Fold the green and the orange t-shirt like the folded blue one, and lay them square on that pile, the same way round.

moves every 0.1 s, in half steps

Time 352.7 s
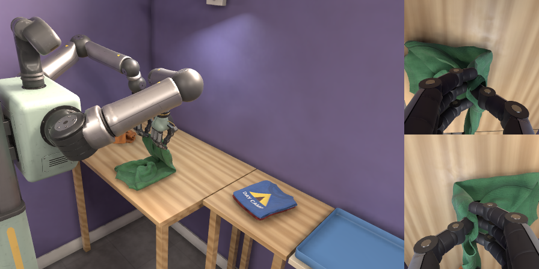C526 R473660547501599512428509431000t500494643i523505645m500512646r477505644e497571472 L448660572513599500571491570000t500507644i523498644m500489648r477497644e373571600

hold
hold
hold
hold
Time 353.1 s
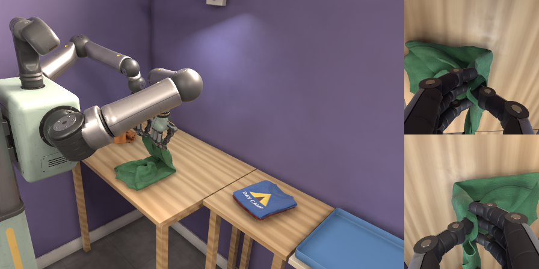C526 R473660547500599512428509431000t500494643i523505645m500512646r477505644e497571472 L448660572512599500571491570000t500507644i523498644m500489648r477497644e373571600

R492498493 L492498493
R489502487 L488502490
R483506484502500499500 L486506485502500499500
R478510478 L480510479
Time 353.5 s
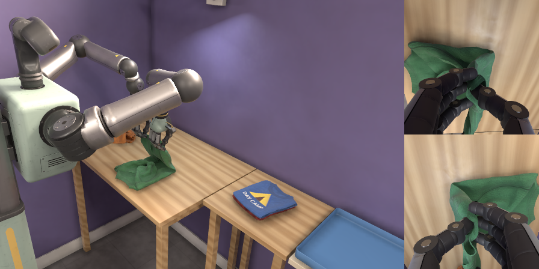C526 R471661545501599513428509431000t500494643i523505645m500512646r477505644e498571471 L446661570513599501571491570000t500507644i523498644m500489648r477497644e372571600

R472514471502500499500 L475514472501500497500
R469516469502500499500 L471516470501500497500
R466518468502500499500 L469518469
R469518469502500499500 L470518471502500499500
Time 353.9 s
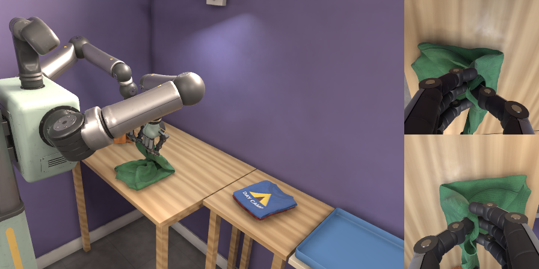C526 R465665539502599514428511431000t500494643i523505645m500512646r477505644e499573469 L440665564514599501571489570000t500507644i523498644m500489648r477497644e371573601

R472518471 L472520471
R475520472 L475520472
R477524476 L478522478
R478526478e501508506 L479526479
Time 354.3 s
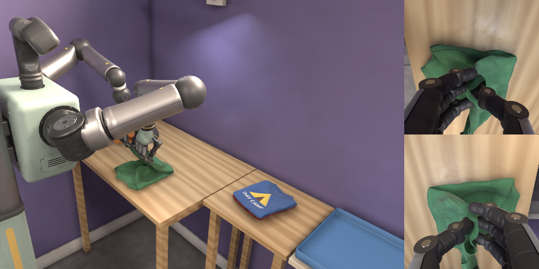C526 R460670533502599515428512431000t500494643i523505645m500512646r477505644e500576468 L435669559514599502571488570000t500507644i523498644m500489648r477497644e372575602

R479528479 L479530479
R481530480 L481532480e513512498
R483534479 L482532482e511514499
R484534481 L485532483
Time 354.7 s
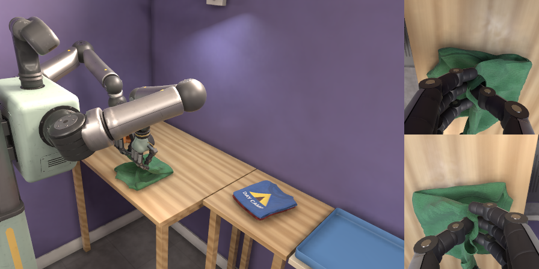C526 R456677529502599514428512431000t500494643i523505645m500512646r477505644e501578470 L431677555514599502571488570000t500507644i523498644m500489648r477497644e374578602

R484532486 L485532483
R485530487 L484530486
R487528487502502499500 L486528489
R487528487 L487528488
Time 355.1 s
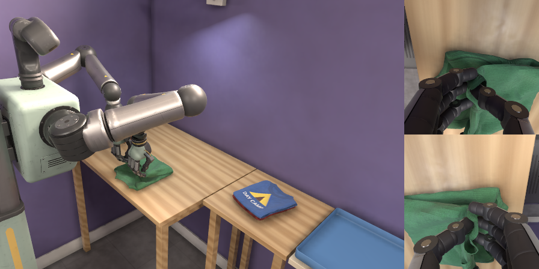C526 R453684526503599515428512432000t500494643i523505645m500512646r477505644e501583472 L429684552514599502571489570000t500507644i523498644m500489648r477497644e377583602

R488526490500500500500 L489528487
R490524489 L488526490
R492518493 L492520493
R493512495 L493512495
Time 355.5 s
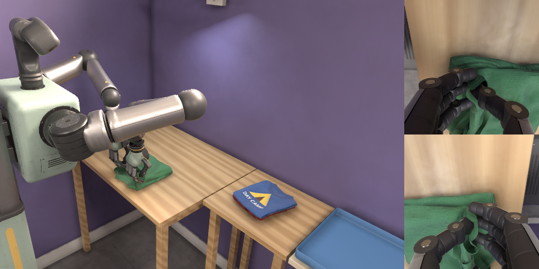C526 R451689525502599515428512432000t500494643i523505645m500512646r477505644e501587474 L427689550514599502571489570000t500507644i523498644m500489648r477497644e379587602

R496506496 L496504497501500497500
hold
hold
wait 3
L499500498
